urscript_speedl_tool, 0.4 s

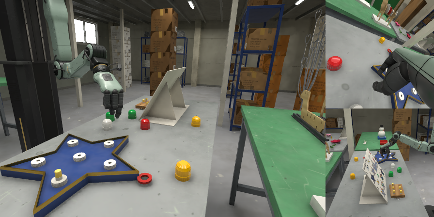R -190 226 693, 0 100 -1, 61 0 -80, 13, tips 19 33 149, 21 79 150, 7 52 90, -14 48 79. Base. Camera 330, 1 28 96, 100 -3 0

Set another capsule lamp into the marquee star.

speedl(in_tool([0.188, -0.156, 0.000, 0.00, 0.00, 0.15]), a=5)
rq_move(225)
set_thumb([0.000, 0.000, 0.000])
set_index([0.000, 0.000, 0.000])
set_middle([0.000, 0.000, 0.000])
set_ring([0.000, 0.000, 0.000])
set_base([0.000, 0.000, 0.000])
